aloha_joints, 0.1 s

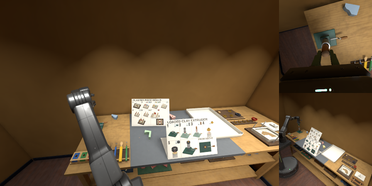R joints -18 64 34 0 83 40, 760 166 218, -1 0 -100, -37 -93 0, 28. Torso joints 525. Base. Camera -81 -30 796, 84 -31 -45, -34 -94 0
[-0.322, 1.114, 0.585, 0.004, 1.445, 0.698, 0.25, 0.525, 0.000, 0.000, 0.000]

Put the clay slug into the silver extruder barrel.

[-0.320, 1.129, 0.601, 0.004, 1.415, 0.697, 0.18, 0.525, 0.000, 0.000, 0.000]
